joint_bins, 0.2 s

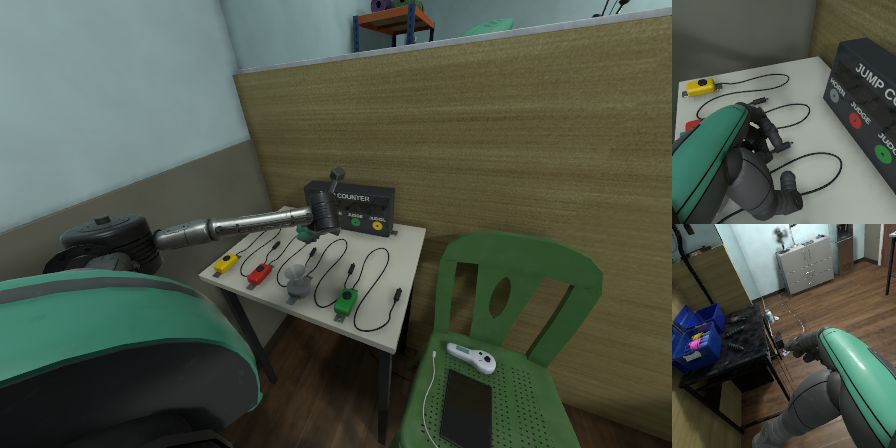R joints 66 112 -19 130 61 -100 137, 382 -500 454, 78 -22 -59, -25 -97 4, 96, tips 15 -12 123, 21 106 124, 4 106 125, -13 107 122, -28 104 102. L joints 38 82 -38 120 32 -94 151, 489 469 127, 59 10 -80, 23 -97 4, 17, tips 17 -24 106, 17 -70 108, 6 -43 75, -10 -40 66, -21 -39 60. Torso joints 228. Base. Head 42 27. Camera 132 61 498, 59 60 -54, 66 -74 -10

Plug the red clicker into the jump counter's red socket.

128 128 128 128 128 128 128 255 128 128 128 128 128 128 128 128 128 128 128 128 128 128 128 119 125 122 112 122 129 138 46 128 128 128 128 128 128 128 128 128 128 128 128 128 128 128 128 128 128 128 128 128
